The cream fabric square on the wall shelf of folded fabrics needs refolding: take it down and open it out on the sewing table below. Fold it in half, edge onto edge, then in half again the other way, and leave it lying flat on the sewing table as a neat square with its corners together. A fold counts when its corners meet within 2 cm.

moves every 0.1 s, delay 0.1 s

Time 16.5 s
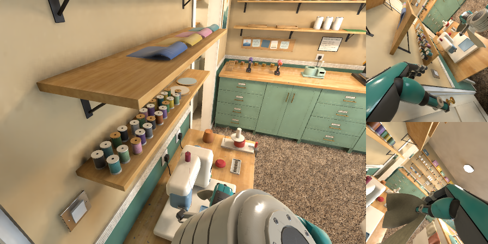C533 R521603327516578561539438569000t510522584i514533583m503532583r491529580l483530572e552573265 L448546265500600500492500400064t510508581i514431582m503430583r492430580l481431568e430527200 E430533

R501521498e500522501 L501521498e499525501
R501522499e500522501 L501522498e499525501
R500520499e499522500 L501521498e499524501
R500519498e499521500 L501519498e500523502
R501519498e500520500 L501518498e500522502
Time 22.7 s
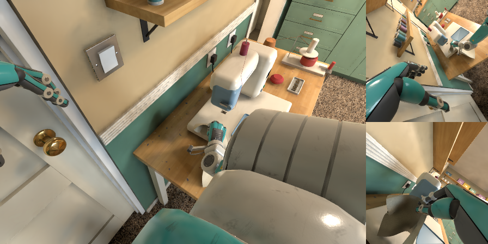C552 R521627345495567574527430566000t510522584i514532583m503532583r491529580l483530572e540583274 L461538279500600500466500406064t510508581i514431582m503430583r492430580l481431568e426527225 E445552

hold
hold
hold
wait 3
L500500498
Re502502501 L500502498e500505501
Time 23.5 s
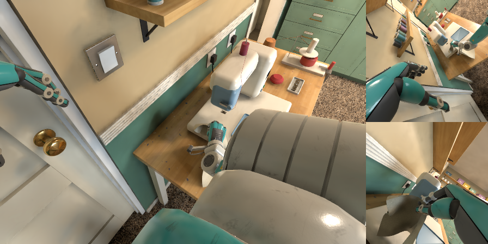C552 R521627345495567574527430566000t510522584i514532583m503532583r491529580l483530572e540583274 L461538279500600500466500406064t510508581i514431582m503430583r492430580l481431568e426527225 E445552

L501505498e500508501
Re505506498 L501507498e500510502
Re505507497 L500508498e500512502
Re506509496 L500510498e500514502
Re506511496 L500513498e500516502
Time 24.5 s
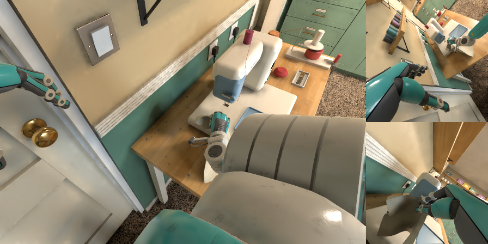C552 R521616345495568574527430566000t510522584i514532583m503532583r491529580l483530572e547580270 L461538279500600500466500406064t510508581i514431582m503430583r492430580l481431568e426529227 E445552

Re508516498 L500521498e499523502
Re507516498 L501522498e499524502
Re507516499 L501523499e499524502
Re507515500 L500523499e499524501
Re507515501 L500522498e499524501
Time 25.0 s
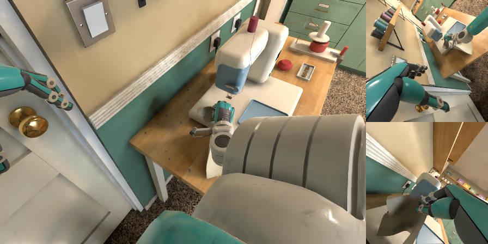C552 R522603344495568574527430566000t510522584i514532583m503532583r491529580l483530572e552576268 L462539278500600500466500406064t510508581i514431582m503430583r492430580l481431568e426529227 E445552

Re507515501 L500522498e499524501
Re506515502 L500521498e499523502
Re506514503 L500520498e499522502
Re506514504 L501519498e499522502
Re506514504 L501518498e499521502
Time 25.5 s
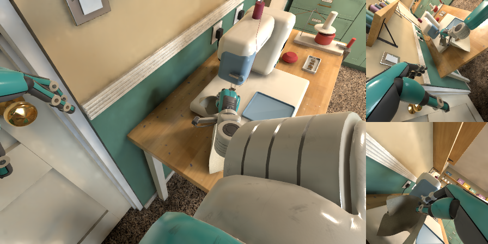C552 R523592344495568574527430566000t510522584i514532583m503532583r491529580l483530572e557572268 L463539278500600500466500406064t510508581i514431582m503430583r492430580l481431568e427530227 E445552

R501500499e506513505 L501517498e499520503
Re505511505 L500515498e499518502
Re503509504 L500513499e499515502
Re502508503 L501511499e500513501
Re502507503 L501510498e500511501
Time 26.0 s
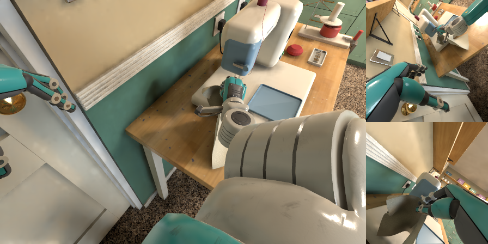C552 R524582343495567574527430566000t510522584i514532583m503532583r491529580l483530572e561569269 L464538277500600500466500406064t510508581i514431582m503430583r492430580l481431568e427530227 E445552

L500507498e499509500
R500500498 L500504498e500506501
hold
L501501498
hold
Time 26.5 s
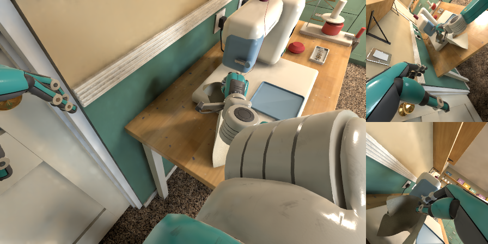C552 R524580343495567574527430566000t510522584i514532583m503532583r491529580l483530572e562568269 L464538277500600500466500406064t510508581i514431582m503430583r492430580l481431568e427531228 E445552

hold
R498501500501499500500
R488505503504498499500
R477511506507496497500
R471514506509495496500
R470515505510495496500e479518512
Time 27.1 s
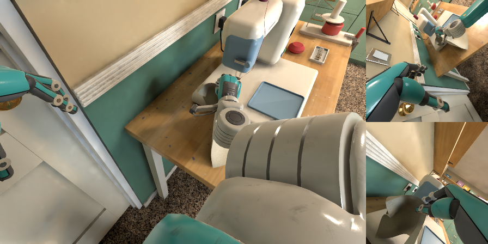C552 R519582345494564577523426563000t510522584i514533583m503532583r491529580l483530572e558572271 L464538277500600500466500406064t510508581i514431582m503430583r492430580l481431568e427531228 E445552

R471517503509496496500e478517511
R472518501508497496500e476516509
R473520499506499497500e473515506
R474523497503501498500
R476524495501503498500
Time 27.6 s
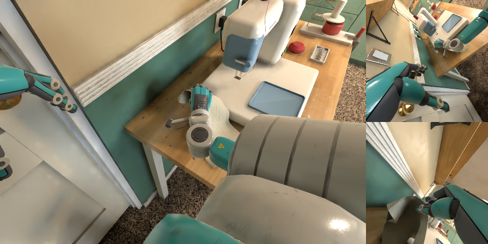C552 R504591347493552585514416552000t510522584i514533583m503532583r491529580l483530572e546580275 L464538277500600500466500406064t510508581i514431582m503430583r492430580l481431568e428531228 E445552

R479523494500505497500
R487514495
R496505497499502499500
hold
R501499499500500500500
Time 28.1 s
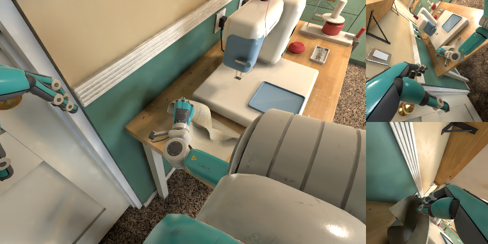C552 R496600345500551586514415551000t510522584i514533583m503532583r491529580l483530572e536585275 L465538277500600500466500406064t510508581i514431582m503430583r492430580l481431568e428531228 E445552

hold
hold
hold
hold
R502497497501507498500
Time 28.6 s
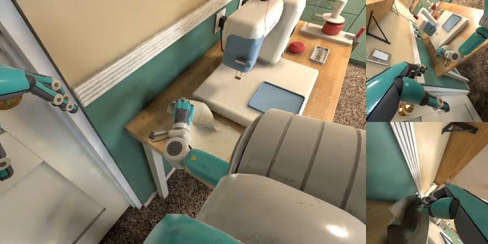C552 R496600345500552586514415551000t510522584i514533583m503532583r491529580l483530572e535585275 L465538277500600500466500406064t510508581i514431582m503430583r492430580l481431568e428531228 E445552

R503495495502515495500
R503494495502518493500
R503494495502517493500
R504495495503518494500
R505495495503518494500e480501507
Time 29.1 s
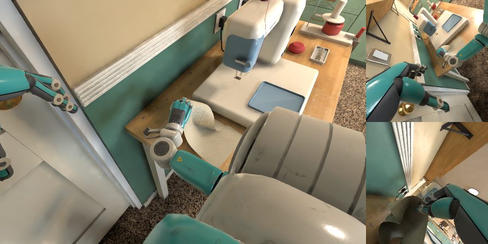C552 R498598344527548584518412544000t510522584i514533583m503532583r491529580l483530572e528587274 L465538277500600500466500406064t510508581i514431582m503430583r492430580l481431568e428531228 E445552

R504494496502518493500e483499511
R504494496502517493500e483498511
R504495496503517494500e483497512
R504495496503518494500e482496513
R503496495502517494500
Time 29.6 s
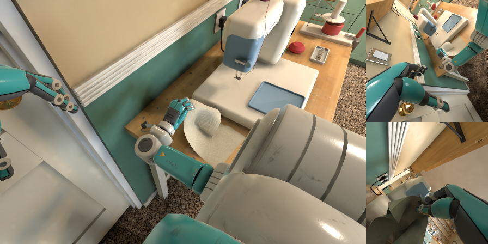C552 R501596342555540573520408535000t510522584i514533583m503532583r491529580l483530572e519586278 L465538277500600500466500406064t510508581i514431582m503430583r492430580l481431568e428531228 E445552

R501500493501514495500
R498507490499507498500
R494514486498500501500
R491519484497497503500
R491521483497496504500
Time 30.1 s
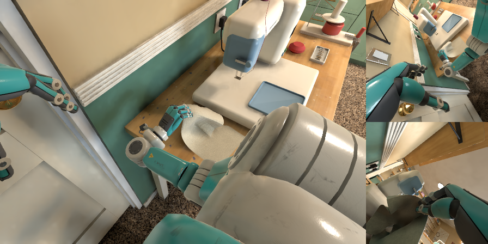C552 R500598338570536562521407531000t510522584i514533583m503532583r491529580l483530572e512585279 L465538277500600500466500406064t510508581i514431582m503430583r492430580l481431568e428531228 E445552

R491522483497496504500
R490522483497496503500
R490522484497496503500
R491520485497497503500
R495512490498498502500
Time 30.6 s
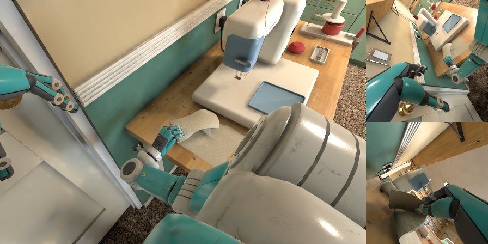C552 R494612329562544565524411538000t510522584i514533583m503532584r491529580l483530572e507586275 L465538277500600500466500406064t510508581i514431582m503430583r492430580l481431568e428531228 E445552

R499504495499499501500
hold
hold
hold
hold
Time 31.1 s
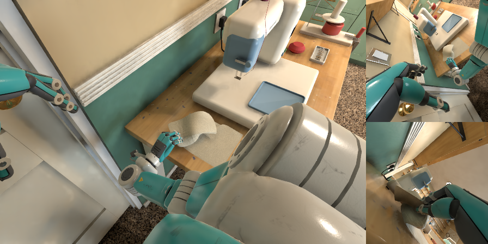C552 R493614327561546565525412540000t510522584i514532583m503532584r491529580l483530572e505585274 L465538277500600500466500406064t510508581i514431582m503430583r492430580l481431568e428531228 E445552

R501498500
hold
hold
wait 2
R495497503501492501500
R490495508503485501500
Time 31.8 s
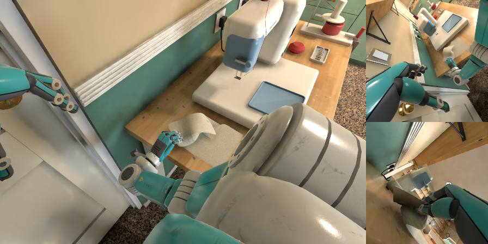C552 R493614328561546565525412540000t510522584i514532583m503532584r491529580l483530572e505585274 L465538277500600500466500406064t510508581i514431582m503430583r492430580l481431568e428531228 E445552

R488495510504482501500
R488495510503482501500
R487496510502482501500
R487498510501482502500
R487501511500482502500
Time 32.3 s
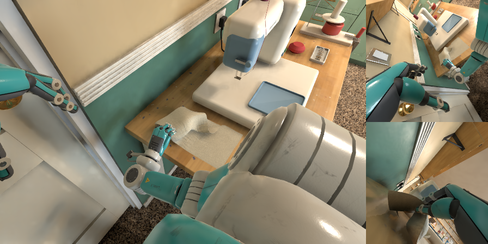C552 R486612333538543582514410541000t510522584i514532583m503532584r491529580l483530572e511586275 L465538277500600500466500406064t510508581i514431582m503430583r492430580l481431568e428531228 E445552

R486503511498482503500
R487505511497484503500
R489506509496487503500
R492507507494492502500
R495508504492497501500
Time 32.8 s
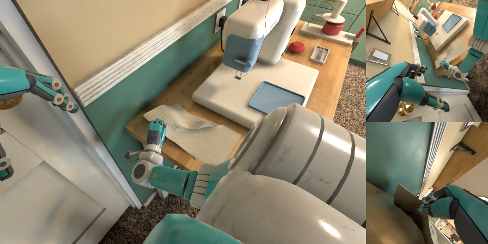C552 R478614339510548587505412547000t510522584i514532583m503532584r491529580l483530572e514586279 L465538277500600500466500406064t510508581i514431582m503430583r492430580l481431568e428531228 E445552

R498505501
R499501499498500500500
R500499499
hold
hold
hold
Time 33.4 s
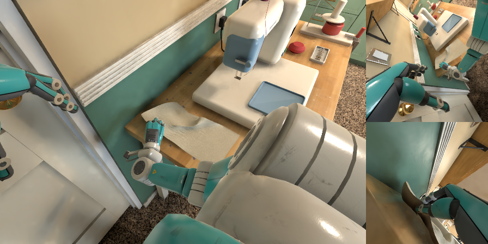C552 R477617341507554584505416554000t510522584i514532583m503532583r491529580l483530572e513586279 L465538277500600500466500406064t510508581i514431582m503430583r492430580l481431568e428531228 E445552

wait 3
Rt500512497i499495498m500498499r500501500l499501500
Rt500505498i500502500m499504500r499507501l498507501
Rt500495499i500514502m500513500r499516501l498514501
Rt500490498i500514500m500517500r500517500l499518500
Ri499515499m500513499r501511499l501512499
Rm500506499r501508499l501507499
Ri500505499l501504500
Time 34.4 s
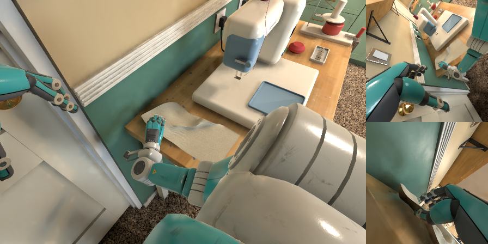C552 R477617341507554584505416554021t510515582i514544583m502548583r491546581l481547573e513586279 L465538277500600500466500406064t510508581i514431582m503430583r492430580l481431568e428531228 E445552

hold
hold
hold
hold
R501499489
R500500479
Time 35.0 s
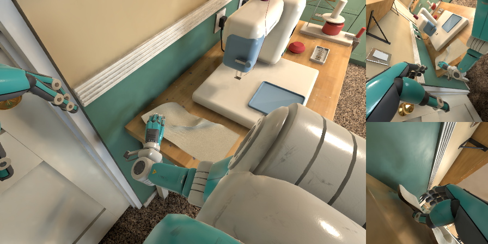C552 R477617341507554584505416554027t510512582i514549582m502549583r491550580l482551573e513586279 L465538277500600500466500406064t510508581i514431582m503430583r492430580l481431568e428531228 E445552

R500500475
R500498476499501500500
R502491479494504501500
R504484481489508502500e510502490
R506480484486510503500e510501495
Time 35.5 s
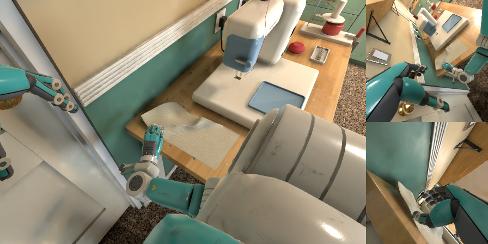C552 R477615329510559580508419559027t510512582i514549582m502549583r491550580l482551573e517587273 L465538277500600500466500406064t510508581i514431582m503430583r492430580l481431568e428531228 E445552

R508480488484510503500e508500499
R512481494484509504500e508499505
R514482500484509506500e508498507
R515482503484509506500e504499505
R515482504484509506500e501500503
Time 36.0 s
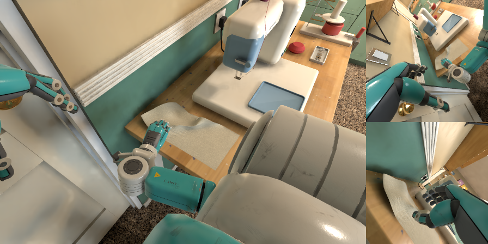C552 R482607325516578560523438575027t510512582i514549582m502549583r491550580l482551573e523587273 L465538277500600500466500406064t510508581i514431582m503430583r492430580l481431568e428531228 E445552

R516482504484508506500
R516483505484508507500
R516483505485509507500
R516484505485509506500
R518489508484508507500
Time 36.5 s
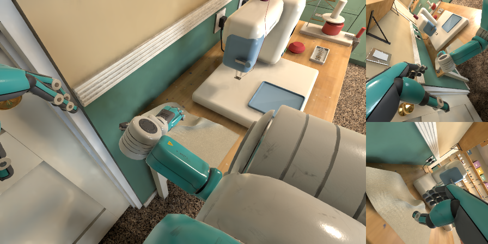C552 R491598327512595529543469585027t510512582i514549582m502549583r491550580l482551573e522587274 L465538277500600500466500406064t510508581i514431582m503430583r492430580l481431568e428531228 E445552

R520495512484508508500
R523500516485508508500
R522504518486507508500
R515503512492505506500
hold
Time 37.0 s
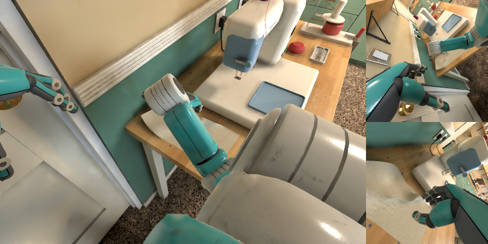C552 R500597334502600503556497583027t510512582i514549582m502549583r491550580l482551573e520586280 L465538277500600500466500406064t510508581i514431582m503430583r492430580l481431568e428531228 E445552

R501499498500500500500
R500499498
hold
R501500500499500500500t500495500i500505500m500505500r500505500l500505500
R504503504494497503500
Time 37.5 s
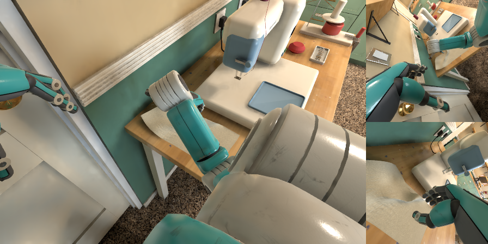C552 R501597335500600500557500582028t510512582i514549582m502549583r491550580l482551573e520585281 L465538277500600500466500406064t510508581i514431582m503430583r492430580l481431568e428531228 E445552

R507506508488495506500
R509508510486494507500
R509509510485493508500
R509509510485493508500
R509508509485493508500
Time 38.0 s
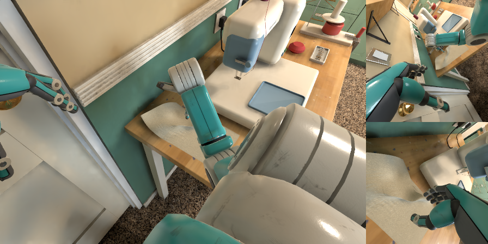C552 R504601338491597480549522584037t510507582i514554582m502554583r491555580l482556573e520584286 L465538277500600500466500406064t510508581i514431582m503430583r492430580l481431568e428531228 E445552

R509508509485493508500
R509508510485493508500
R508509510485493508500
R508508509487494507500
R505505505492496505500
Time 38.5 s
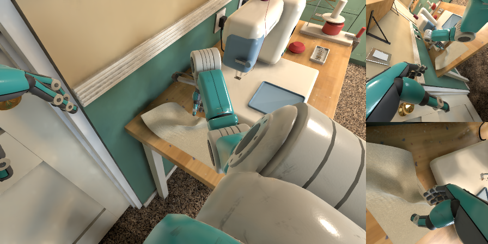C552 R509606344481584449531554578037t510507582i514554582m502554583r491555580l482556573e521578295 L465538276500600500466500406064t510508581i514431582m503430583r492430580l481431568e428531227 E445552

hold
hold
hold
hold
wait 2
R500499498
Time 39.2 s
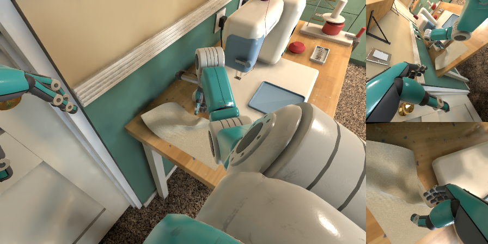C552 R510607345480581445528559576037t510507582i514554582m502554583r491555580l482556573e522576298 L465538276500600500466500406064t510508581i514431582m503430583r492430580l481431568e428531227 E445552

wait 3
R503506497499500500500
R506512497
R507515496498500501500
R507514496
R505513496499500501500
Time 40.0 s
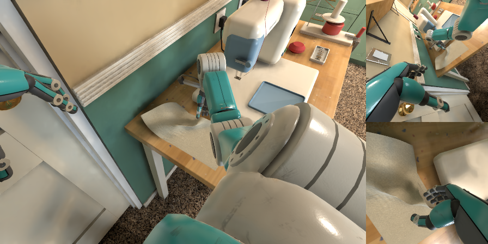C552 R511611344479580443527560575037t510507582i514554582m502554583r491555580l482556573e522576298 L465538276500600500466500406064t510508581i514431582m503430583r492430580l481431568e428531227 E445552

R504511495499500500500
R501508494
R499505493
hold
R500500497
